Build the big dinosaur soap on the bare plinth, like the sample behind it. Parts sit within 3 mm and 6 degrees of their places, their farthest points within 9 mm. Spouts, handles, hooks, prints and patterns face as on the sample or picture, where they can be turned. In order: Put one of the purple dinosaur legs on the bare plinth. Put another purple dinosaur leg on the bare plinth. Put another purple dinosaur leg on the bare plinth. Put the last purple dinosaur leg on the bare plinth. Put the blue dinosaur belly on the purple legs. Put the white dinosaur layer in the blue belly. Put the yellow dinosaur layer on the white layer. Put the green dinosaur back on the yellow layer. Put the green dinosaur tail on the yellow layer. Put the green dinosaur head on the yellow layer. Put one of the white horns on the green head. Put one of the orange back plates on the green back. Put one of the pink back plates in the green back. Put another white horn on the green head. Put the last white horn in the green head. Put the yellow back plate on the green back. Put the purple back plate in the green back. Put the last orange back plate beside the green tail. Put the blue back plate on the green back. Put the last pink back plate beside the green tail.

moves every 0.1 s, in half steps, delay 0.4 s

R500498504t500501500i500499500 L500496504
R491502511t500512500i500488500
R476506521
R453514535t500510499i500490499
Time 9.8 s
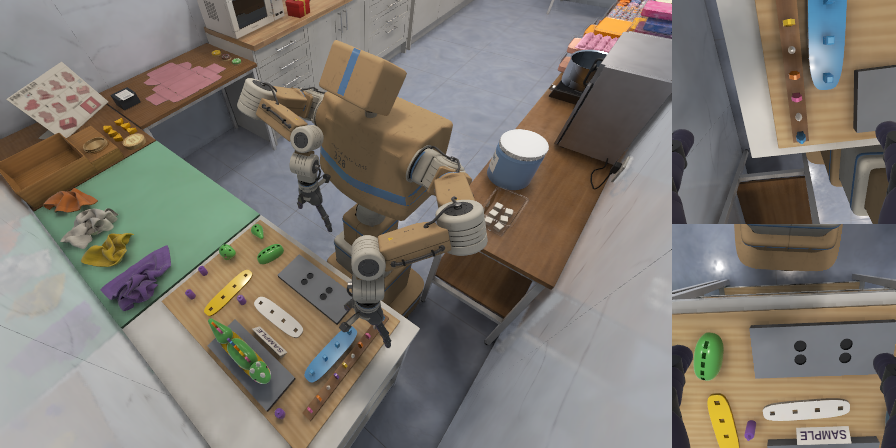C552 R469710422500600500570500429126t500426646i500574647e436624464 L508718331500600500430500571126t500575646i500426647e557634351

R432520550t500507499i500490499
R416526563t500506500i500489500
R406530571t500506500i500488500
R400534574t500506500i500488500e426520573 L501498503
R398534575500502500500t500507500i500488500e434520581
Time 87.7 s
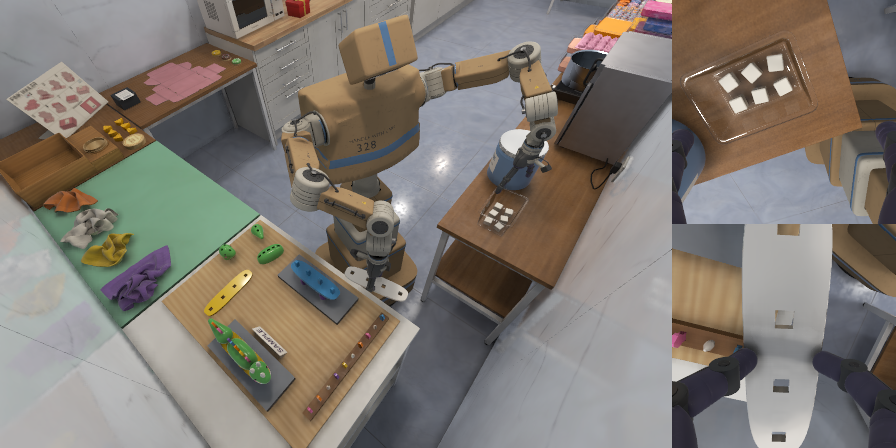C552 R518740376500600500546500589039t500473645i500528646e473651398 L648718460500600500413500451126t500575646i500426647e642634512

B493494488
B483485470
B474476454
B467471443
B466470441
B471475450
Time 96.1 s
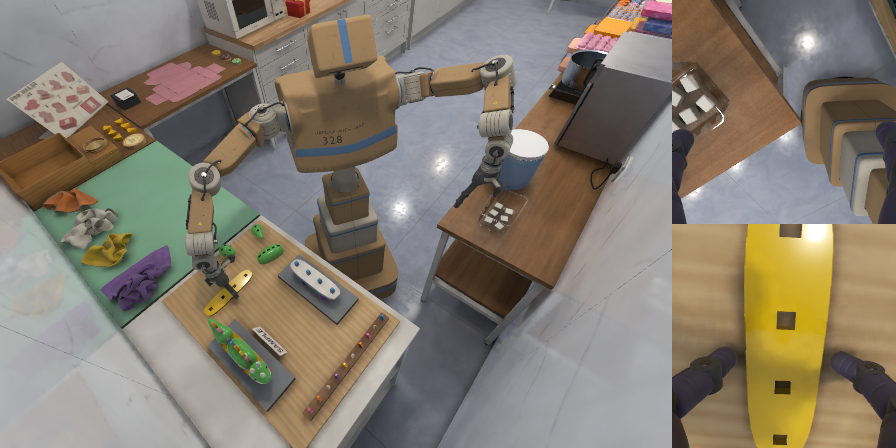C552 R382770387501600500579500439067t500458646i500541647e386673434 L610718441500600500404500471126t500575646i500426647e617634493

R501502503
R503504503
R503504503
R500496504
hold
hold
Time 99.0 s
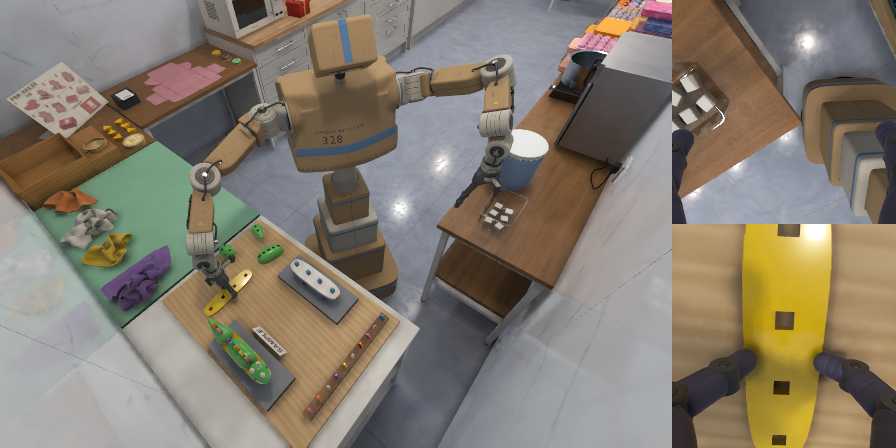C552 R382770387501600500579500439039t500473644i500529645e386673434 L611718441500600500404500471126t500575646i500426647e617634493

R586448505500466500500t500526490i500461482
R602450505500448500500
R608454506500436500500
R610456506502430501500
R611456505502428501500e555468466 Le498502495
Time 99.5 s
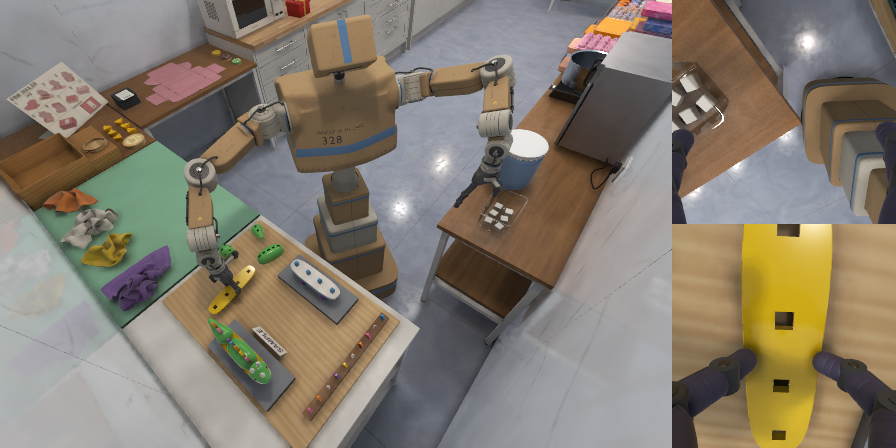C552 R389763387500600500583500444039t500473645i500528646e384668435 L610718441500600500404500471126t500575646i500426647e617634493

R612456505501428498500e561458467
R608458506501432498500e567460469
R608456506500430500500
R606458505500432500500
R611458505501430498500
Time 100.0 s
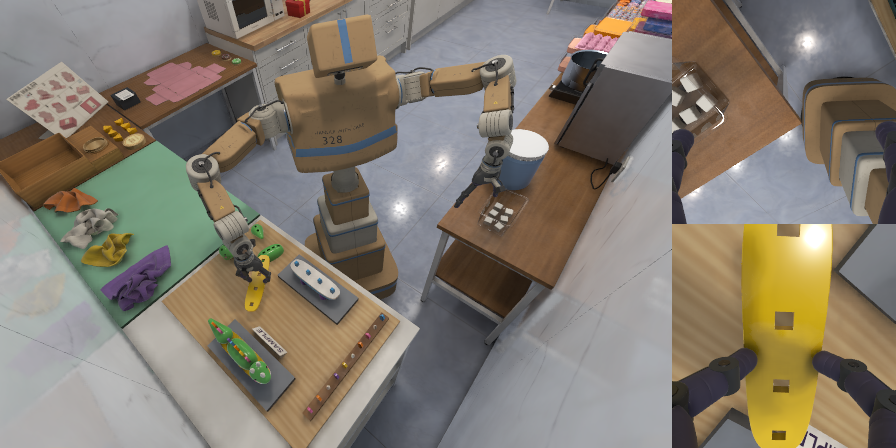C552 R419751387500600500600500503039t500473645i500528646e395659428 L610718441500600500404500471126t500575646i500426647e617634493

R608464506501440498500
R602470505500452500500
R583488504500470500500
R564504503501484498500
R535514504501494498500
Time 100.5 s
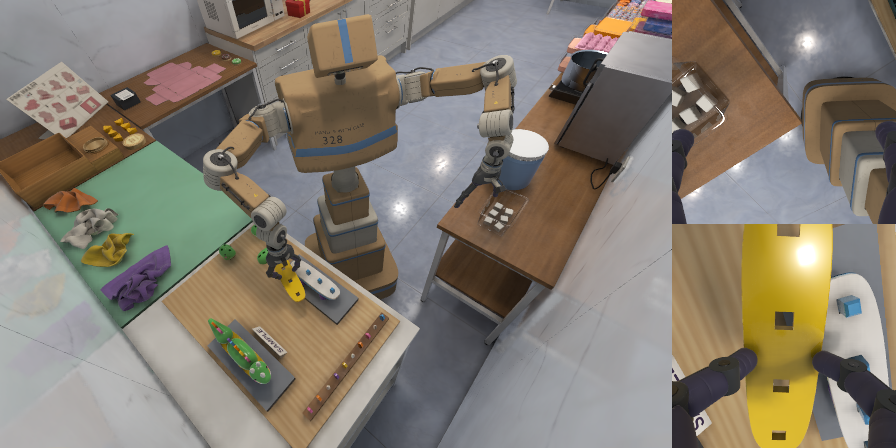C552 R445742388500600500582500557039t500473645i500528646e409652423 L610718441500600500404500471126t500575646i500426647e617634493

R512514503
R501508503498500499500
hold
R497498503
hold
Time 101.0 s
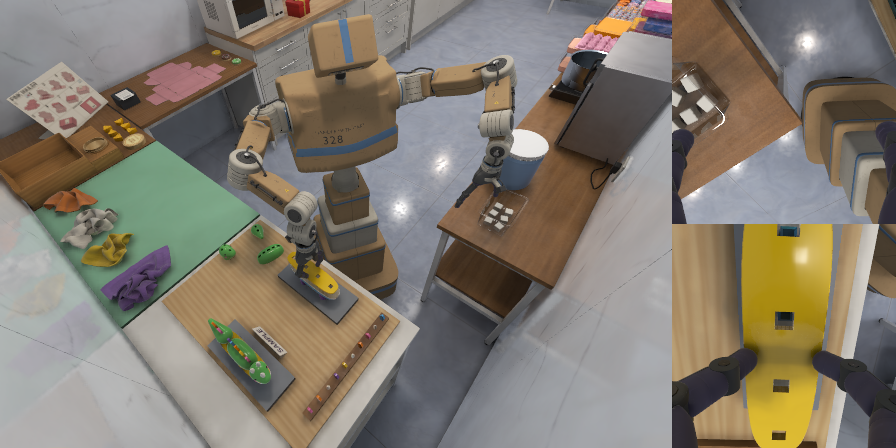C552 R465740388500600501565499576039t500473645i500528646e426652421 L611718441500600500404500471126t500575646i500426647e617634493

hold
R498500504499500497500
R496504505498500495500
R496504505496500494500
R497504503
R498506504499500497500
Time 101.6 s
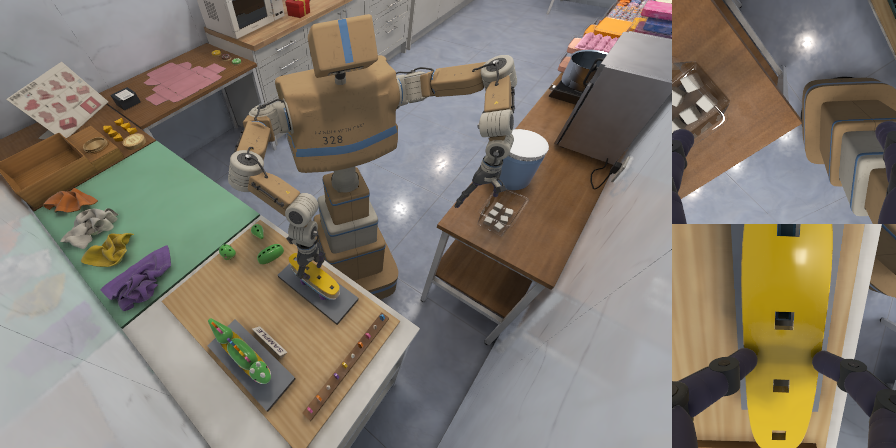C552 R465742388500600500565500576039t500473645i500528646e426652421 L611718441500600500404500471126t500575646i500426647e617634493

R498506504
R498506504
R497508501
R497508503
R498508504
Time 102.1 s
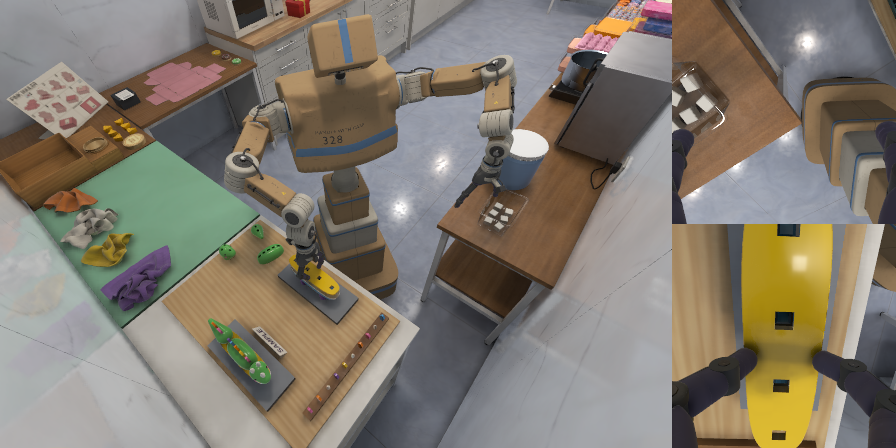C552 R465744389503600498565499576039t500473645i500528646e423654421 L611718441500600500404500471126t500575646i500426647e617634493

R498508504
R499506502
R499506502
R498506504
R498508504
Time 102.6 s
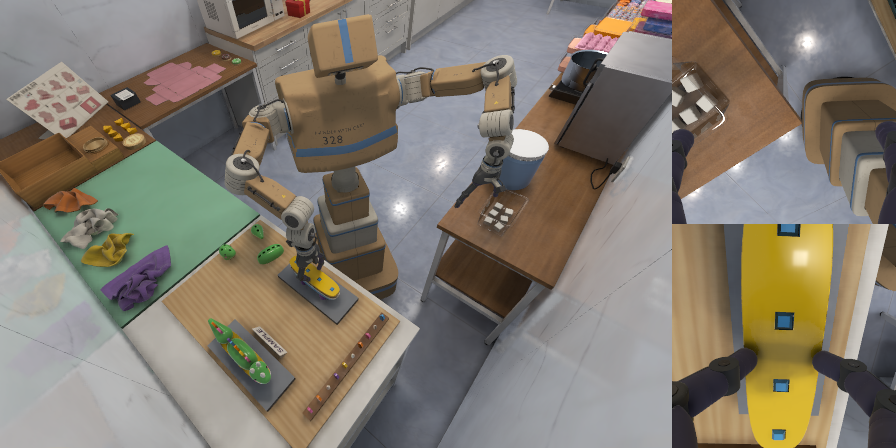C552 R465746389504600498565499576039t500473645i500528646e423656420 L611718441500600500404500471126t500575646i500426647e617634493

R498508504
hold
R499498502
R497498501
hold
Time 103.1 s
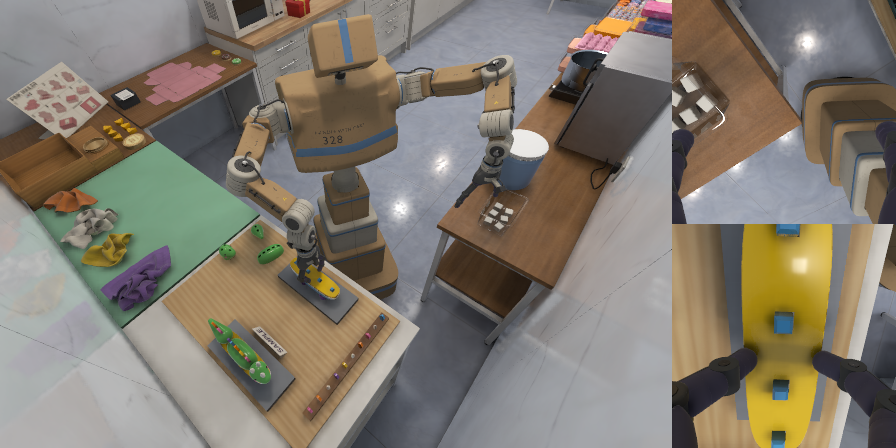C552 R465749389504600498565499576039t500473645i500528646e423657420 L611718441500600500404500471126t500575646i500426647e617634493

hold
hold
hold
hold
Rt500522492i500466486
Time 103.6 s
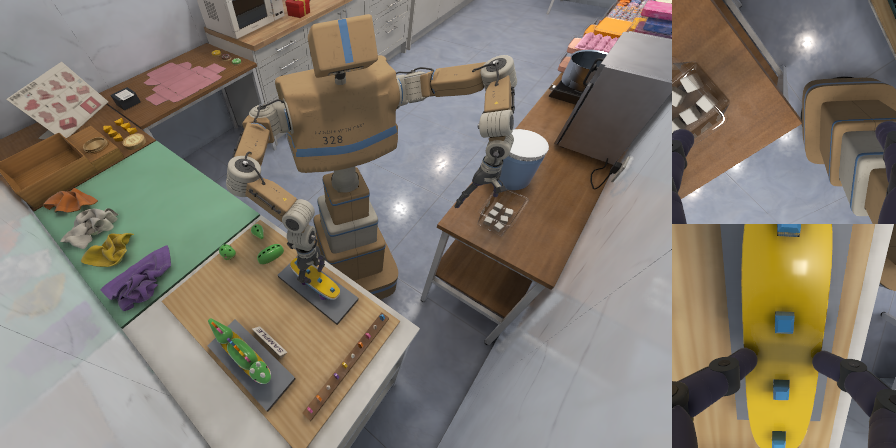C552 R465749388504600498565499576039t500473645i500528646e423657420 L611718441500600500404500471126t500575646i500426647e617634493

Rt500506498i500485495
Rt500490501i500507500
Rt500484501i500514500
R498498504t500483501i500518501
Rt500486501i500512501
Rt500497500i500504500
Rt500502500
Ri500499500
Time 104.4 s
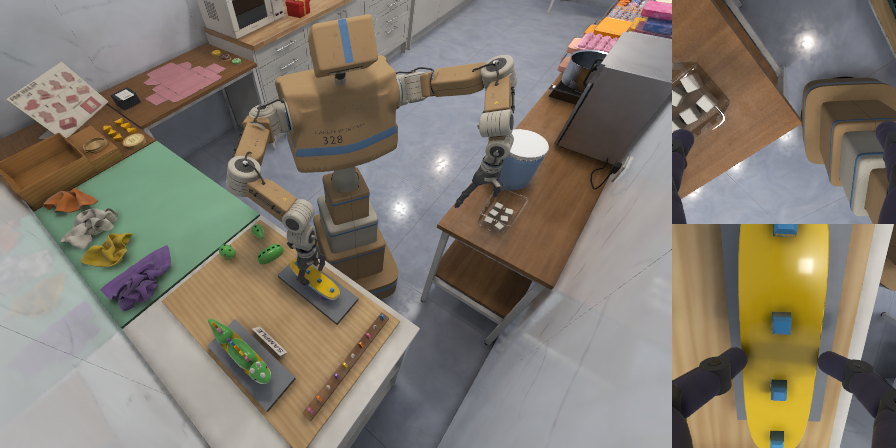C552 R465749388504600498565499576057t500462646i500536646e423657420 L611718441500600500404500471126t500575646i500426647e617634493

hold
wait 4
R492490508
R484480513500498500500
R465478527500488500500
R444486546499472502500
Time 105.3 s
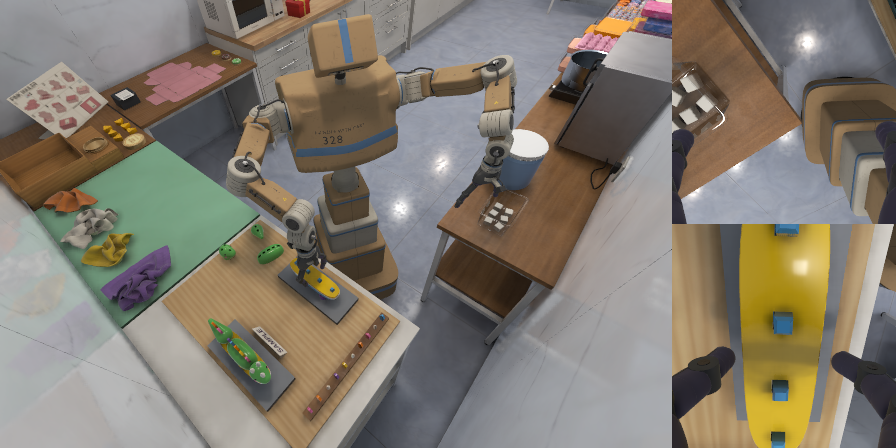C552 R465749389504600498565499576069t500457646i500542647e423657420 L611718441500600500404500471126t500575646i500426647e617634493

R425496560499454502500
R419504566499438502500
R416508567498428504500
R415510569500422504500
R418512568501424503500
